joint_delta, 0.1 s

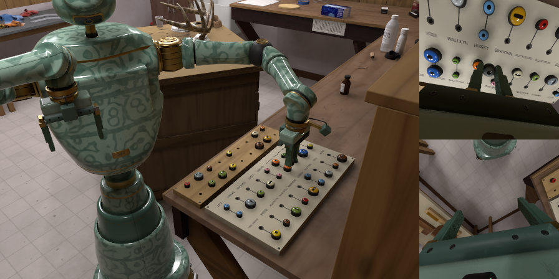R joints 115 38 -85 127 -105 116 -128, 324 -126 236, 0 0 -100, 0 100 0, 110. L joints 96 68 -100 85 -117 97 11, 478 461 61, 0 -2 -100, 40 -92 1, 23. Torso joints 378. Base. Camera 1139 -138 699, -76 36 -54, 45 89 -3

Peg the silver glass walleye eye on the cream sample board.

R500500500500500500499500 L492490500384518495396477 B500500500
